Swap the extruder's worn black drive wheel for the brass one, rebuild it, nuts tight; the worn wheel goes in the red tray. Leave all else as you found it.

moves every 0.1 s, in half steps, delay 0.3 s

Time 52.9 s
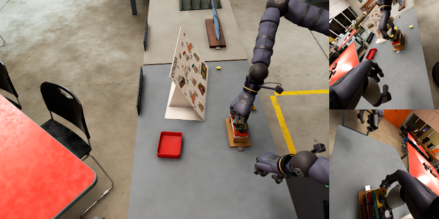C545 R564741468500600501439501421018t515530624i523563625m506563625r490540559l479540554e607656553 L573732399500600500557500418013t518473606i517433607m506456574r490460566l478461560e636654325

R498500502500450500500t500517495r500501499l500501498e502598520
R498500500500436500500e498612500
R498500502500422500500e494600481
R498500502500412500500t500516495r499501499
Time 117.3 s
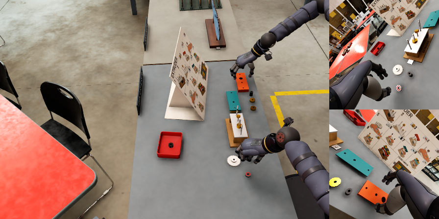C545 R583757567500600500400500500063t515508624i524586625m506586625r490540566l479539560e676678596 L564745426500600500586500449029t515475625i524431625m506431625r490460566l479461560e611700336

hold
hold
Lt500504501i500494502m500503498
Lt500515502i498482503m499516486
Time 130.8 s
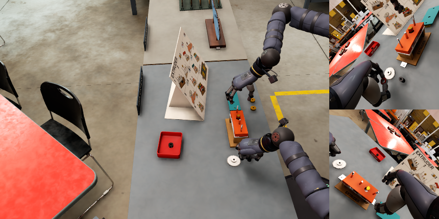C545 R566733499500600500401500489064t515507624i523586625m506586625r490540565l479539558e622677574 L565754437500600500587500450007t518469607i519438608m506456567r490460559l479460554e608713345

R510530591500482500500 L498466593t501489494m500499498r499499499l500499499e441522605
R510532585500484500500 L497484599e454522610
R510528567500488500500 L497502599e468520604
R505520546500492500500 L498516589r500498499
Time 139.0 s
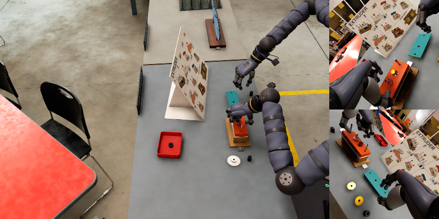C545 R581751540500600500406500466025t515527624i523567626m506567626r490540566l479539560e665678595 L563747477500600500586500449029t517484610i516424610m506456575r490460566l479461559e588726389

R508508503 L475514408
L479534418
L482556432
L486572445
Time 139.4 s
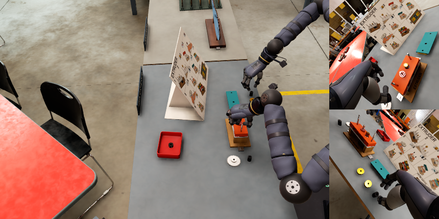C545 R591758545500600500406500467025t515527624i523567626m506567626r490540566l479539560e675679596 L559740464500600500586500449016t517475607i517431608m506456575r490460566l479461559e588720375

L487578457
L490570467
L493552477
L496530486
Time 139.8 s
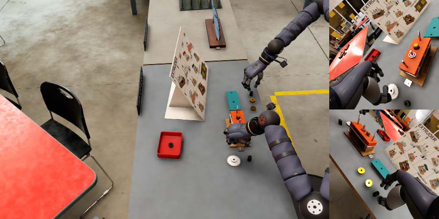C545 R592758545500600500406500467025t515527624i523567626m506567626r490540566l479539560e676679596 L555751448500600500586500449016t517475606i517431608m506456575r490460566l479461559e598719359

L500512496
hold
hold
R502510498 L500510502
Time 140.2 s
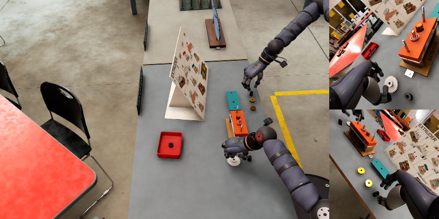C545 R592758545500600500406500467025t515527624i523567626m506567626r490540566l479539560e675679596 L554763442500600500586500449016t517475606i517431608m506456575r490460566l479461559e603720354

R502522496 L498522502
R502532498 L498532502
R500534500 L500534500
R500530500 L502530500
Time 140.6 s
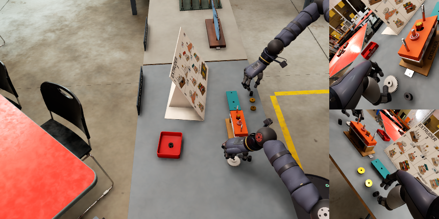C545 R592759545500600500406500467025t515527624i523567626m506567626r490540566l479539560e675679596 L554764443500600500586500449016t517475606i517431608m506456575r490460566l479461559e604720354

R502522500 L500522500e502500500
R502510500 L500512500502500500500
R500504500
hold
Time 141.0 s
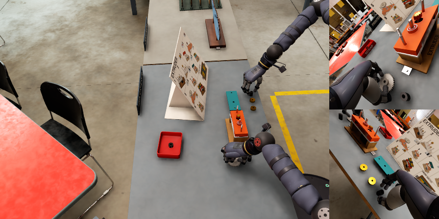C545 R592766545500600500406500467025t515527624i523567626m506567626r490540566l479539560e673682595 L554770443500600500586500449016t517475606i517431608m506456575r490460566l479461559e605722355

hold
R500498500500498500500t500504500i500495500m500495500 Li501504500
Rt500505500i500494500 Lt500499500i501505500
Rt500505500i500493499m500494499 Lt500498500i500505500
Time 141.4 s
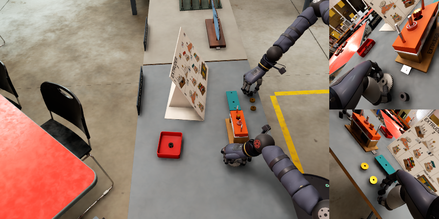C545 R592767545500600500406500467025t515527624i523567626m506567626r490540566l479539560e672682595 L554772443500600501586500449016t517475606i517431608m506456575r490460566l479461559e605722355

Rt500504500i500493499m500494499 Lt500496500i500505500
Rt500504500i500494500m500495500 Lt500496500i500505500
Rt500504500m500496500 Lt500496500i500505500
Rt500499500i500501500m500495500 Lt500500499i500501499
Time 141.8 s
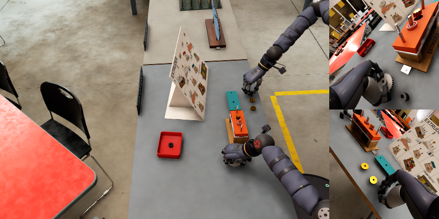C545 R592767545500600500406500466014t515531624i524560625m506561625r490540566l479539560e672682595 L554772443500600500586500449012t517473606i518436608m506456575r490460566l479461559e605722355

R500498500t500504499i500498499m500499499 L500498500t501496498i501504498m500500498r500500498l500500499
R500490500t501511497i499495498m500497498r500501498l500500498 L500490500t501493496i501507496m500500497r500500497l500500497
R498476498t501514496i499493498m500496498r500500497 L500472502t501491497i501508496m500500497
R487454493t501512496m500495498r500500497l501500497 L503446506t501491496i502510495m500500497r500500497l501500497
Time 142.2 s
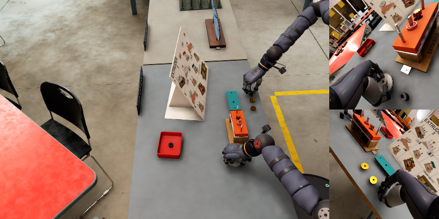C545 R592767545500600500406500466010t515532625i524557626m506556626r490540566l479539560e672682595 L554772443500600500586500449009t517472607i518439608m506456575r490460566l479461559e605722355

R474436485t501512496i498493498m500494497r500500497 L504422514m500500497r500500497
R453436473502500500500r500500497l501501497 L507410525m500500497r500500497l501499498
R435444463m500493497r500500497e433490494 L510408537m500500497r500500497l500500498
R427448458500500500500t501512496i499492497r500500497l500500498e420484489 L512414549
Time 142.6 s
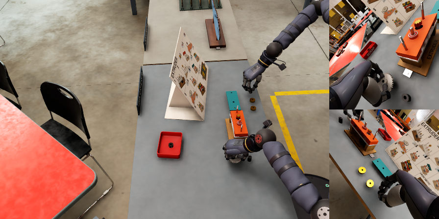C545 R590760544500600500406500466006t515535624i524556626m506557625r490540563l479539557e673680595 L554763444500600500586500449007t518470607i518439608m506456571r490460563l479460556e604720355

R431450461r500500497l500500498 L515422561m500500497r500499497l500500498
R448460470t501513496l500500498 L523446578
R466474480r500501498l500501498 L528472591m500500497l500499498
R483488490t501514496l500501498 L529494595r499499498e469514598
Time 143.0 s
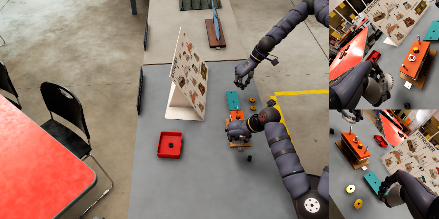C545 R576747536500600500406500466006t515535624i524556626m506557625r490540560l479540554e661678594 L556744453500600501586500449007t518470607i518439608m506456567r490460559l479460554e595719362

R496496498t501514495r499501499 L524512590e480512587
Rt501515495r499501499l500501499 L517526564m500499498l500499499
Ri498492497m499493496 L512530535r500498499
L506520513
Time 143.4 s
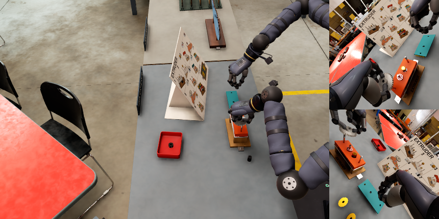C545 R570742532500600500406500466006t515535624i524555625m507557625r490541557l479541552e652676592 L562739472500600500586500449007t518470607i518439608m506456564r490459557l479459551e586721382

Rt502515495m499492496r500501499
L500500500
Rt502516495i497491497r500501499
hold
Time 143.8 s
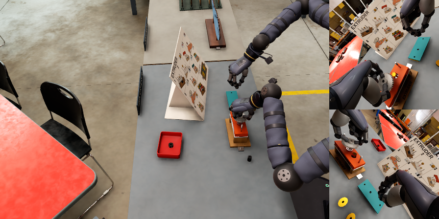C545 R570742532500600500406500466006t515535624i525555625m506556625r490542557l478542551e652676592 L564744479500600500586500449008t518470607i518439608m506455562r490457556l478458551e586724391

L500504498498496500500
L500506498498492498500
L500508500
L500510500
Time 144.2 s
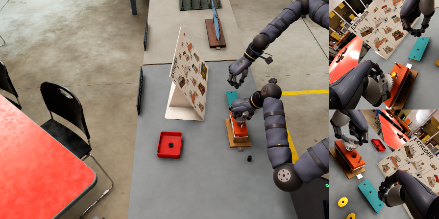C545 R570742532500600500406500466006t515535624i524555626m506556625r490543556l478542551e652676592 L564744479500600500586500450008t518470607i518439608m506455562r490457556l478458551e586724391

L500512498
L500510498
L500510500
L500510500
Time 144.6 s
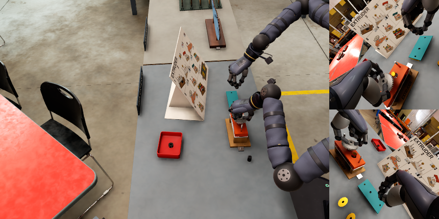C545 R570742532500600500406500466006t515535624i524556626m506556625r490543556l478542551e652676592 L564746479501600499588499452008t518470607i518439608m506455562r490457556l478458551e587725391

L500508500
L500508500
L500510500
L500510500
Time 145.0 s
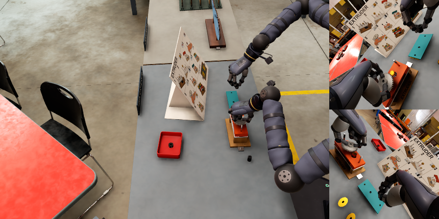C545 R570742532500600500406500466006t515535624i524556626m506556625r490543556l478542551e652676592 L564748479501600499588499452008t518470607i518439608m506455562r490457556l478458551e587726391

L500508500
L502508500
hold
L500502500
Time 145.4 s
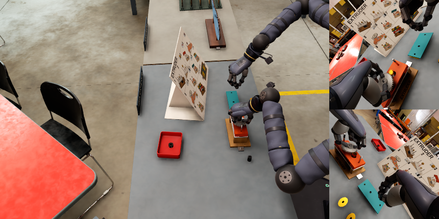C545 R570742532500600500406500466006t515535624i524556626m506556625r490543556l478542551e652676592 L564750479501600499588499452008t518470607i518439608m506455562r490457556l478458551e588727390

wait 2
Lt500496498i501506498
L500502500498498500500t500500499i500501500
L500500500t500502500i500499500
L500496500500500500500t500503501i500497500
Rt501516494i498490495m500493497 L500484500t500504501i500496500
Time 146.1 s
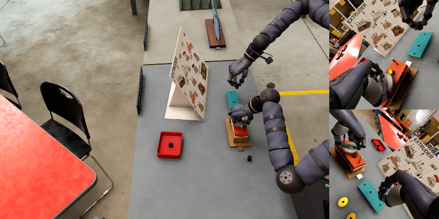C545 R570742532500600500406500466006t515535624i524556626m506556625r490543556l478542551e652676592 L564751479501600500588499452008t518470607i518439608m506455562r490457556l478458551e588727390

R500498496 L500466496t500503500
R498492486 L505452475500498500500t500500499i499498500m500501504r500502504l500501503
R495486470 L509448453502492502500m500501506r500501503
R492476447 L511464422502486502500m500500506r500502507l501502506
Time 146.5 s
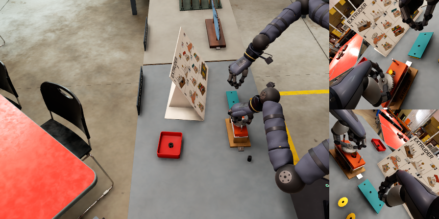C545 R570742532500600500406500466006t515535624i524555626m506556625r490543556l478542551e652676592 L564750479501600499588499453012t518473608i518436608m506455562r490457556l478458551e588727391

R489468425 L517490399500482500500m500500506r500500504l500501504e523490415
R488470415 L516522395500482500500m500500506r500500504l500500503
R488478411 L515548404500484500500r500500502l500500502
R488492413 L514572424500486498500r500500502
